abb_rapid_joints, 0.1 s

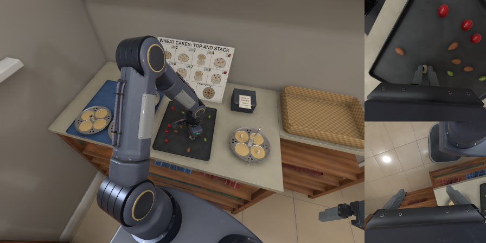R joints 8 -20 -3 126 -22 71 -4, 243 -315 266, 0 0 -100, 0 100 0, 110. L joints -1 47 -1 107 -38 32 -10, 447 188 17, 0 0 -100, 67 74 0, 13. Torso joints 515. Base. Head 27 54. Camera 37 33 739, 52 27 -81, 45 -89 0
T_ROB_R: MoveAbsJ [7.8,-19.6,-2.6,126.1,-21.8,71.2,-3.6], vmax, fine, tool0;
T_ROB_R: g_MoveTo 110.0;
T_ROB_L: MoveAbsJ [-0.6,46.7,-1.5,106.7,-37.7,32.2,-9.5], vmax, fine, tool0;
T_ROB_L: g_MoveTo 13.0;
Set_torso [515.2];
Set_base [0.0,0.0,0.0];
Set_head [27.0,54.0];

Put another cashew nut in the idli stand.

T_ROB_L: MoveAbsJ [-0.9,45.9,-1.0,106.8,-37.3,33.1,-9.7], vmax, fine, tool0;
T_ROB_L: g_MoveTo 9.3;
